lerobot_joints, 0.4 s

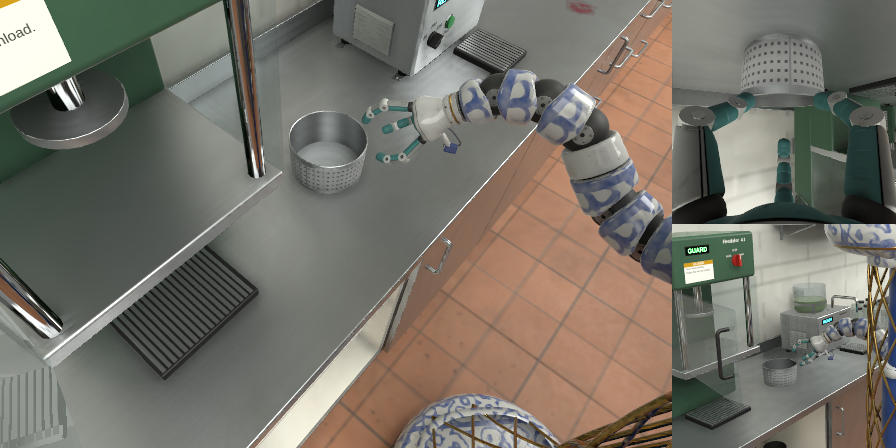R joints -35 4 -1 29 28 -28 -91, 573 352 1028, 22 77 -60, -75 52 40, 74, tips 0 -45 147, 39 23 147, -39 22 147. Torso joints 750. Camera -139 534 1729, 57 -9 -81, -8 -100 5
{"j1.pos": -35.1, "j2.pos": 4.4, "j3.pos": -1.2, "j4.pos": 28.7, "j5.pos": 28.4, "j6.pos": -27.9, "j7.pos": -91.0, "grip.pos": 52, "thumb_x.pos": 0.0, "thumb_y.pos": -45.0, "thumb_z.pos": 146.6, "index_x.pos": 39.0, "index_y.pos": 22.7, "index_z.pos": 146.8, "middle_x.pos": -38.8, "middle_y.pos": 22.5, "middle_z.pos": 146.8, "t1.pos": 750.5}

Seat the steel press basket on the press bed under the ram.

{"j1.pos": -36.5, "j2.pos": 4.5, "j3.pos": -0.7, "j4.pos": 26.8, "j5.pos": 29.1, "j6.pos": -25.5, "j7.pos": -93.2, "grip.pos": 35, "thumb_x.pos": 0.0, "thumb_y.pos": -34.9, "thumb_z.pos": 145.8, "index_x.pos": 29.0, "index_y.pos": 16.7, "index_z.pos": 146.8, "middle_x.pos": -27.8, "middle_y.pos": 16.5, "middle_z.pos": 146.8, "t1.pos": 750.5}
